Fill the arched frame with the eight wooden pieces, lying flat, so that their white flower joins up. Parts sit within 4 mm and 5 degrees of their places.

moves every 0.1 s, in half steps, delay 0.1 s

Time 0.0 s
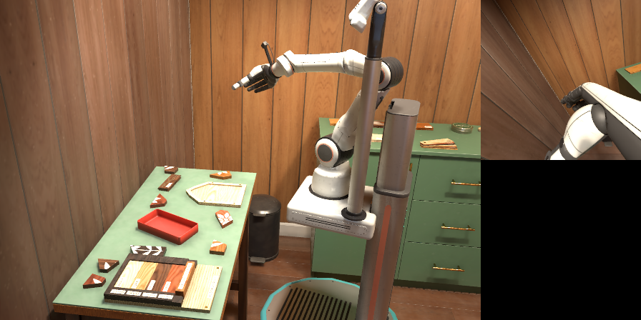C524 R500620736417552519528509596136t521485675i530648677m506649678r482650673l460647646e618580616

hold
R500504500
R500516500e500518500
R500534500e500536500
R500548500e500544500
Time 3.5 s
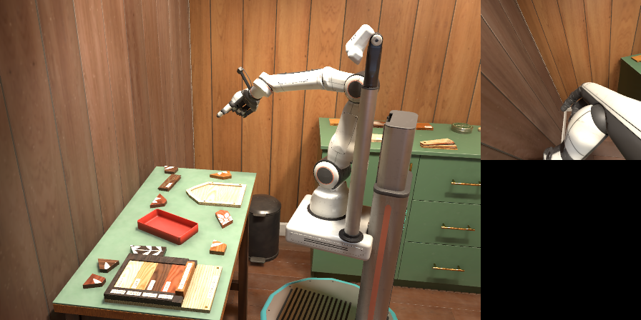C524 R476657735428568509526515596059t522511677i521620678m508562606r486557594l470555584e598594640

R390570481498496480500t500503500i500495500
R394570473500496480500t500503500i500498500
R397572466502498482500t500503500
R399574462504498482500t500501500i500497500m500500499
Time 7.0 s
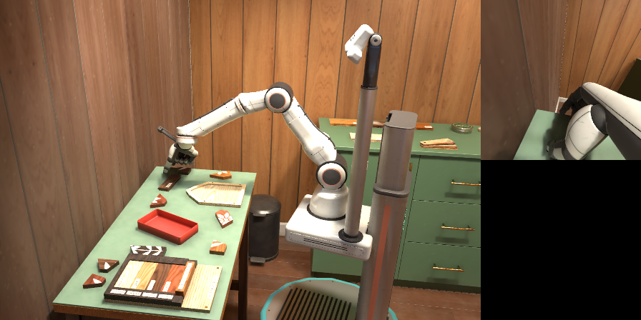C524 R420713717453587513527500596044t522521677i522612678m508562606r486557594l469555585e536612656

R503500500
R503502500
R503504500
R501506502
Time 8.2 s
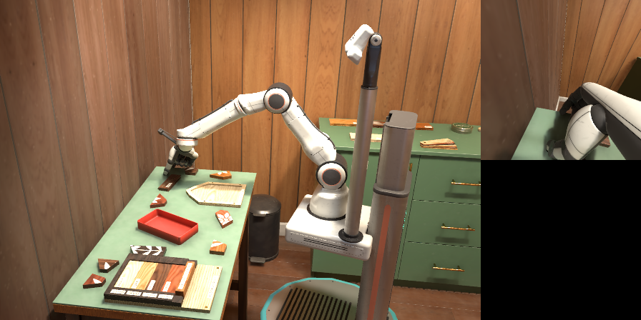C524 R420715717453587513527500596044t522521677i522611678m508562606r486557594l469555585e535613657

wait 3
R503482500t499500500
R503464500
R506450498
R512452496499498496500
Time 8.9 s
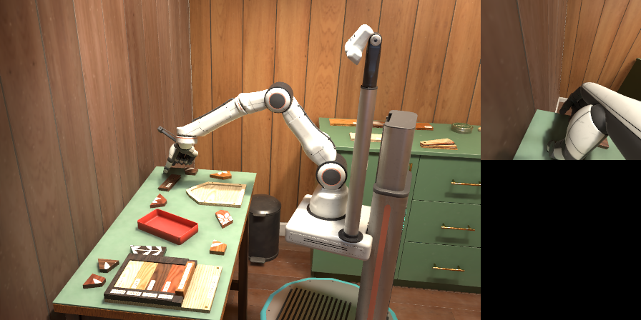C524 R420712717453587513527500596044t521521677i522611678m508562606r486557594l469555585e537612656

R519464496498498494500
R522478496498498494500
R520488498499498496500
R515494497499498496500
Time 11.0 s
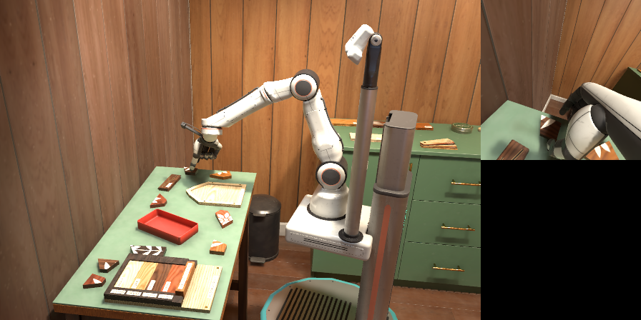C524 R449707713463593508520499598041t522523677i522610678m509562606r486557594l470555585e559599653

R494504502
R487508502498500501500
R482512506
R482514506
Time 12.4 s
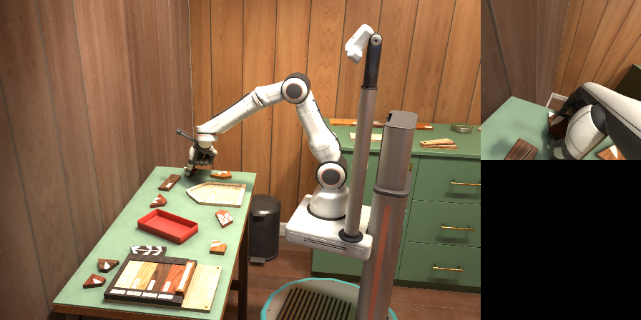C524 R444715715463593507520500598041t522523677i522610678m509562606r486557594l470555585e551603655

R503496500t500513500i500488500
Rt499512500i500488500
Rt500501500i500496500
Rt500502499i501496499m500500498r500500498l500500499
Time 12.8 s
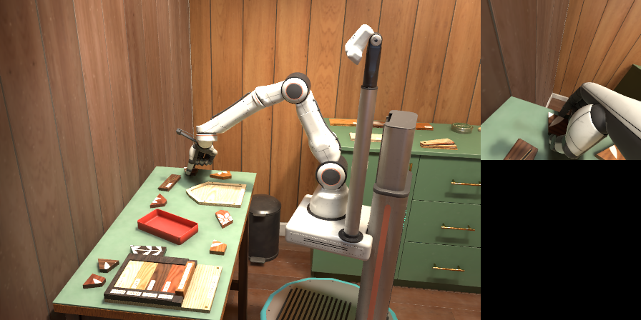C524 R444715715463593507520500598028t521532677i522601678m509562605r486557594l470555584e551603655

Rt501508498i501492498m500499495r500500496l501500496
Rt501512498i501490498r500500496l501501496
Rm500500495r500500496l501501496
Rt501512498i501488498m500500495r500500496l501501496
Rr500500496
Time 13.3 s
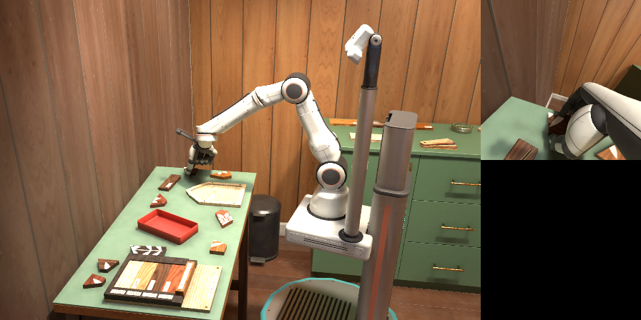C524 R444715715463593508520500598025t522534676i522600678m509561598r486557588l470556579e551603655

Rm500500496r500501496l500501497
Rm500500496r500501496l500501497
hold
Rm500501496r499501496l500501497
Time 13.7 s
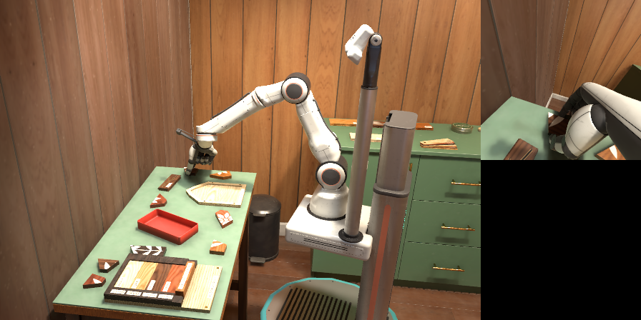C524 R444715715463593508520500598025t522534676i521600678m509561594r486558584l470558576e551603655

R503494500
R503476500
R506458495m500502498r500502498l500501499
R523448471497498500500
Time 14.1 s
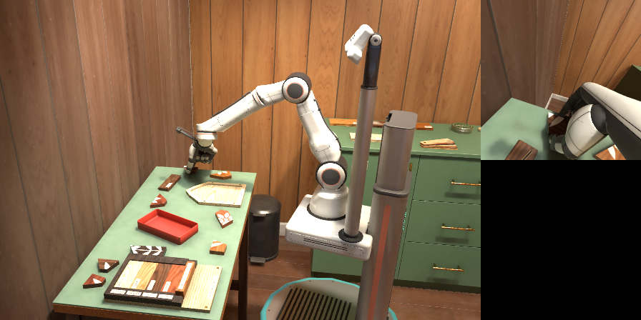C524 R444712715463593508520500598026t522534676i521600678m509562591r486558581l469559573e552602654

R545454443
R565472419497498500500r499502499
R575492402496496501500
R578502397496496501500
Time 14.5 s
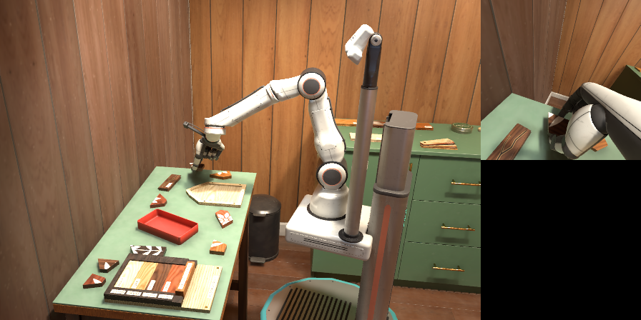C524 R454704700463593505519502598027t522534676i521600678m509564589r486561579l469559572e565597650

R581502397494498499500
R581502397494498499500
R581502397492496499500
R580502398
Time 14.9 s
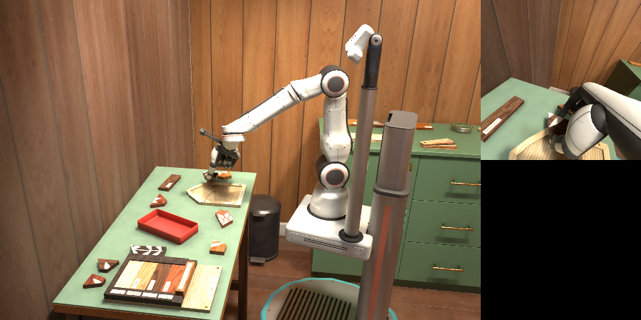C524 R473704675461592502517505598027t522534676i521600678m509564589r485561579l469560572e587594645

R576502403493496497500
R564504417493496497500
R551504434
R538506450494498499500
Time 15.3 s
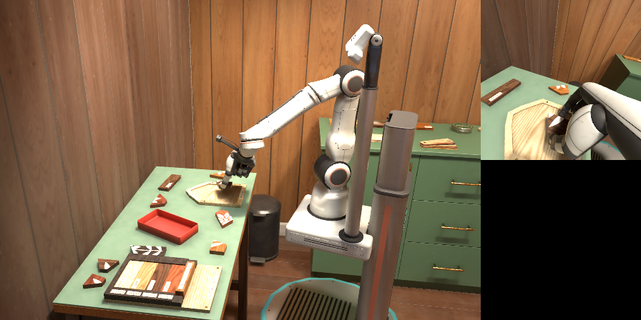C524 R486704658461592500515507599027t522534676i521600678m509564589r485561579l469560572e598594647

R527510466
R516512481496498498500
R507512493
R503508498
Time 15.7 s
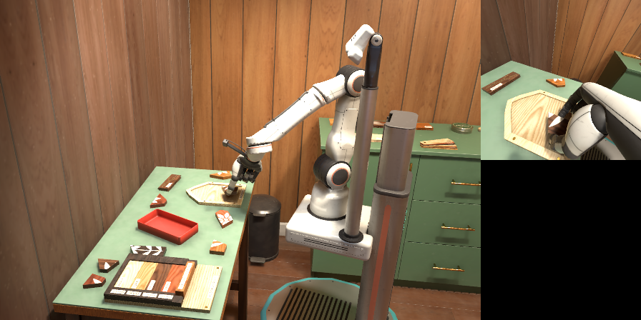C524 R491706651461592498514508599027t522534676i521600678m509564589r485561579l469560572e601594649

hold
hold
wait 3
R498500501
hold
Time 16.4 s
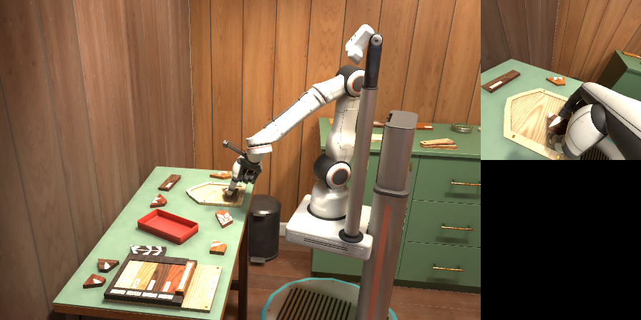C524 R492707651461592497514509599027t522534676i521600678m509564589r485561579l469560572e601594649

hold
hold
R501498502
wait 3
R499500491500502500500
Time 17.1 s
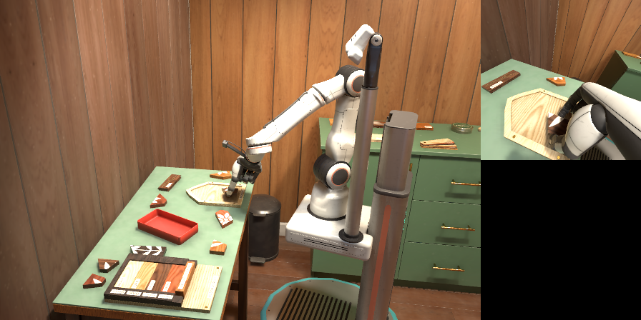C524 R491707651461592497514509599027t522534676i521600678m509564589r485561579l469560572e600594649

R499502481500504500500
R499502481
R499500488
R499500496
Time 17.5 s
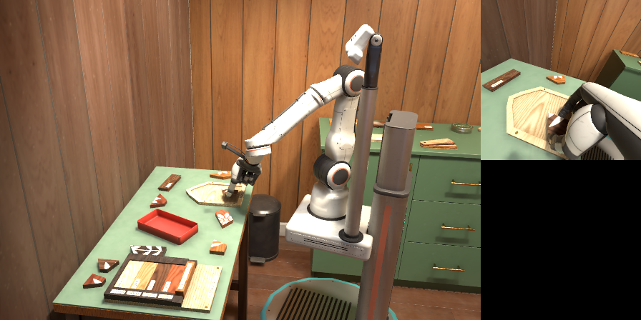C524 R491707648461592498516508598027t522534676i521600678m509564589r485561579l469560572e598594648

R500504500
R501510502
R501516502
R500516500
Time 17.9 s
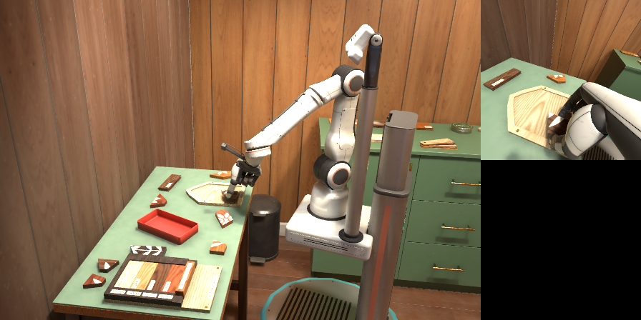C524 R491709648461592498516509598027t522534676i521600678m509564589r485561579l469560572e596594647

R501512502
R503506500
R504502499
R506500498
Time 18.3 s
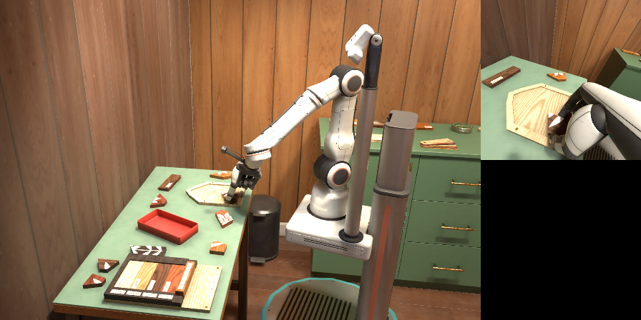C524 R491711648461592498516509598027t522534676i521600678m509564589r485561579l469560572e595594647

R506500498
R504500499
hold
R501498502
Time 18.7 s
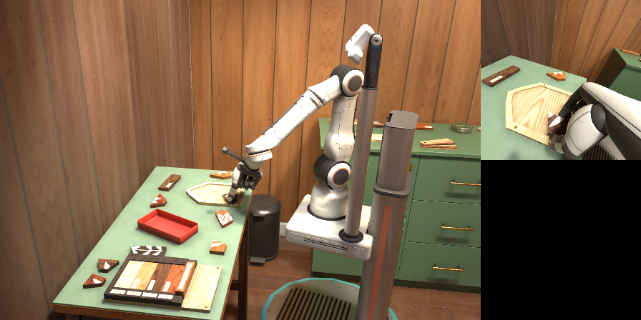C524 R492712647461592498516509598027t522534677i521600678m509564589r485561579l469560572e596594647

hold
Rt501509498i501491498
Rt500503500i500497500
Rt500499500i500501500
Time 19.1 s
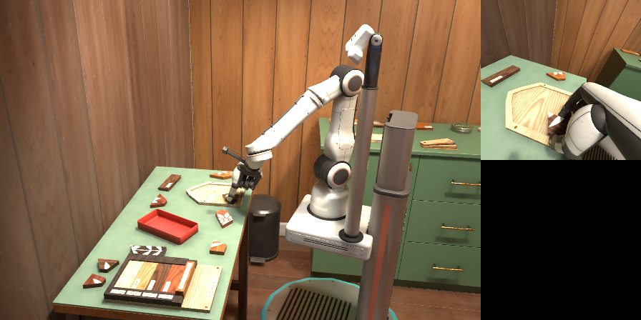C524 R492711647461592498516509598027t522534677i521600678m509564589r485561579l469560572e596594647

Rt500499500i500501500
Rt500498500i500502500
Rt500498500i500502500
Rt500495500i500505500m500499502r500499502l500499502
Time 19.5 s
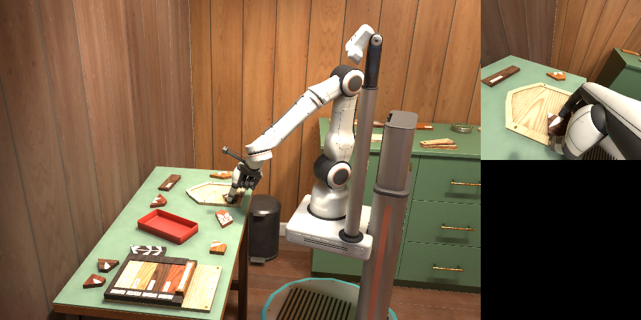C524 R492711647461592498516509598030t521532677i521602678m509564589r485561579l469560572e596594647

Ri500504500m500499508l500500504
Rm500497511r500497508l501498505
Rm500498510r500498505l502497508
Rm500500508r501496506
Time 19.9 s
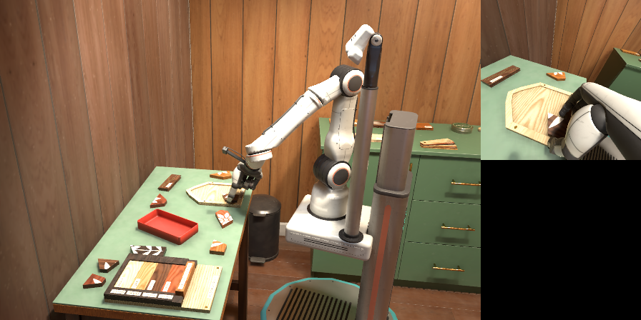C524 R492711647461592498516509598035t521527677i521606678m509561600r486558586l469557579e596594647

R500500497r501498505l501499505
R498500494
R499498491m500500501r500500503l500500502
R501498492m500500501r499501502
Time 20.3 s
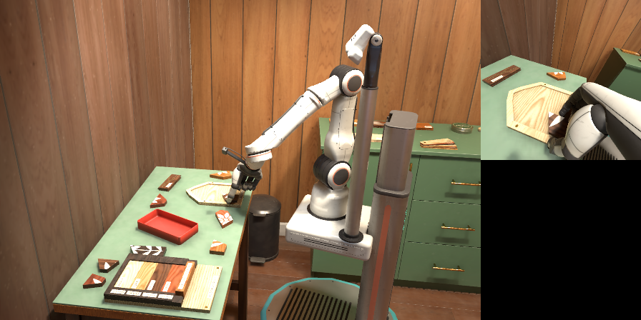C524 R491711646461592498516509598036t522527677i521606678m509562604r487556591l470556583e595594647

R503500493r499501502
R501500494r500501502
hold
hold
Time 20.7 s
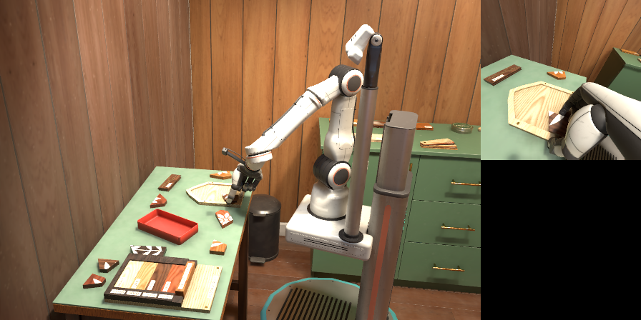C524 R492711644461592498516509598037t522527677i521608678m509562605r486557593l469556584e594594647

R500500507i500497500
R501500512
R503500510
Ri500500499
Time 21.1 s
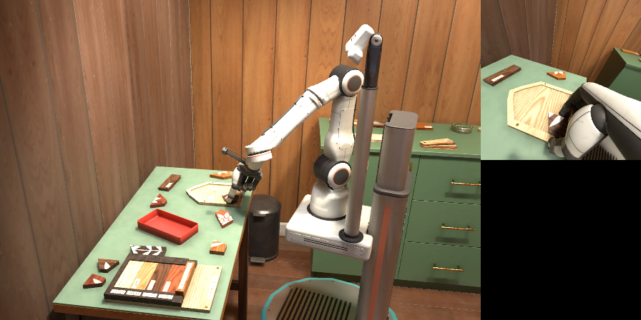C524 R492712646461592498516509598036t522527677i521606678m509562605r486557594l469556584e595594647

hold
Ri500501500
hold
hold
R500478500
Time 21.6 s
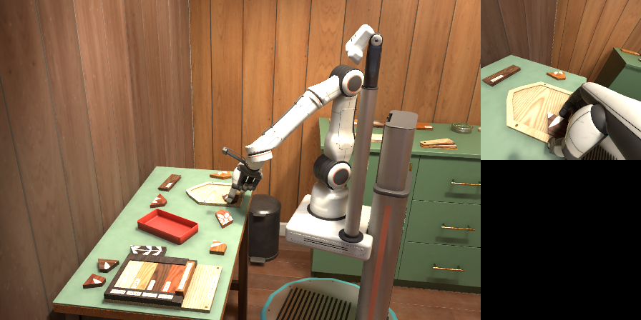C524 R492712646461592498516509598036t521527677i521607678m509562605r486557594l469556584e595594647

R496456495
R477450472501490502500
R453460445502478503500
R433476420502470503500
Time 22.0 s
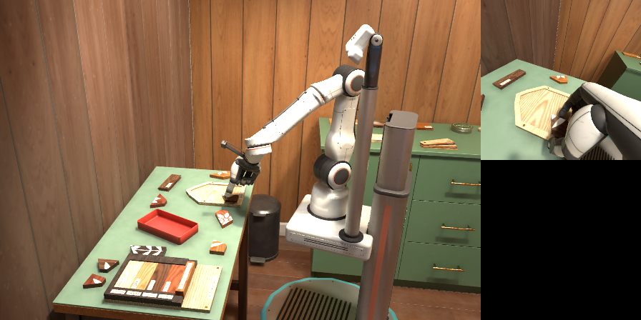C524 R487702640461592496508508599036t521527677i521607678m509562605r486557594l469556584e596594648

R421492407501466504500
R417500402502462506500
R417500402500462507500
R417498402497462507500
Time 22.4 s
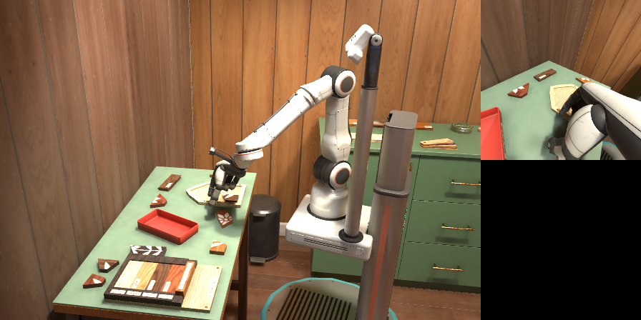C524 R469702618460591487482506598036t521527677i521607678m509562605r486557594l469556584e583594641

R417498402497460507500
R418498404499460508500
R415496403499462508500
R415496403496462508500
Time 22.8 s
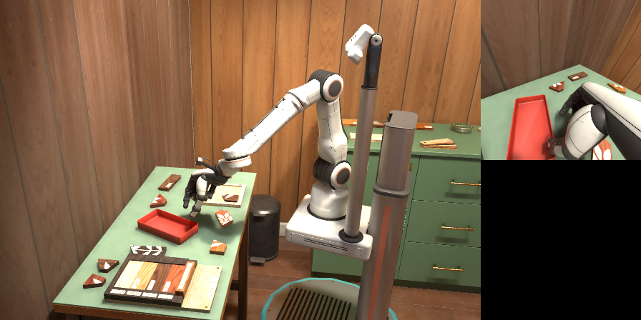C524 R450702596463590477455504589036t521527677i521607678m509562605r486557594l469556584e571596633

R415498403496462508500
R417498405496462508500
R417496402496462508500
R415496403494462509500
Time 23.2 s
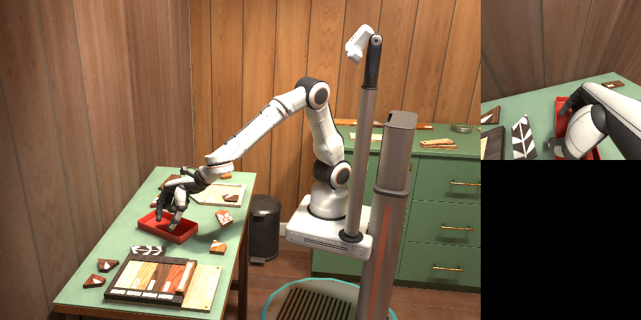C524 R432702573468588465431504573036t521527677i521607678m509562605r486557594l469556584e558602625

R414496401494460509500
R414496404494460509500
R412494405494462509500
R415494409493464507500
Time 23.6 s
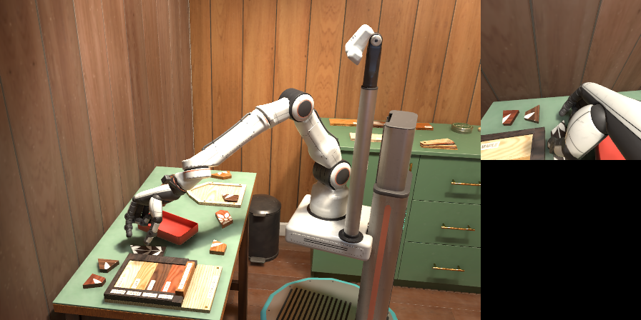C524 R414702551477586455413502550036t521527677i521607678m509562605r486557594l469556584e543612617

R417494409493466507500
R430496423495470506500
R441496439495476506500
R457498457495482506500
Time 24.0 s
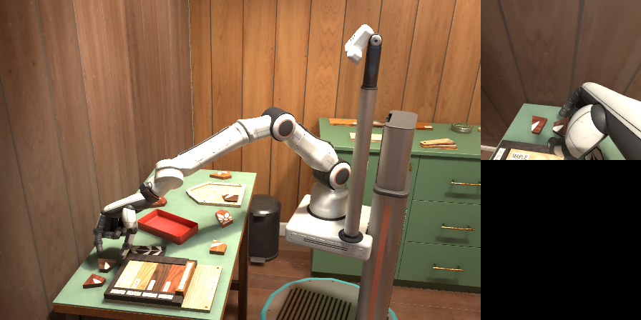C524 R400703534486585449405502530036t522527677i521607678m509562605r486557594l469556584e532623612

R469502471495488506500
R483506483495494504500
R493508493497498502500
R497504500
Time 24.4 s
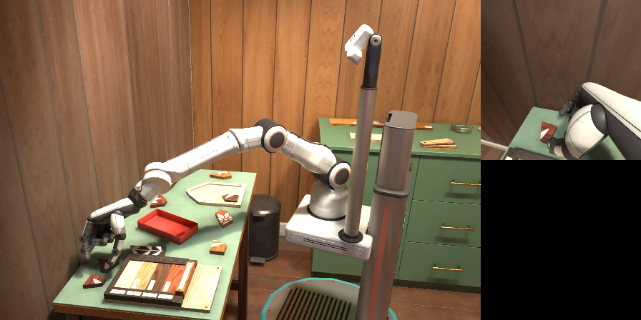C524 R394704528488584446402500522036t521527677i521607678m509562605r486557594l469556584e525634609

hold
hold
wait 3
R503496500
R506494501
